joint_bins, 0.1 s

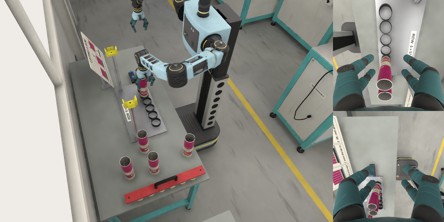R joints 71 107 -73 129 -86 85 22, 314 -417 1071, 0 0 -100, -100 0 0, 59, tips 19 -38 131, 19 38 131, -19 38 131, -19 -38 131. L joints 94 24 -108 102 -90 73 78, 427 39 993, 1 -1 -100, 100 1 1, 61, tips 19 39 130, 19 -39 131, -19 -38 131, -19 38 131. Torso joints 801. Base. Camera 653 1019 2079, -21 -55 -81, -94 35 0

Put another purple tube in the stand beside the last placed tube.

128 128 128 128 128 128 128 136 128 128 128 128 128 128 128 128 128 128 128 128 131 142 125 133 128 127 119 140 128 128 128 128 128 128 128 128 128 128 128 128 128 128 128 128
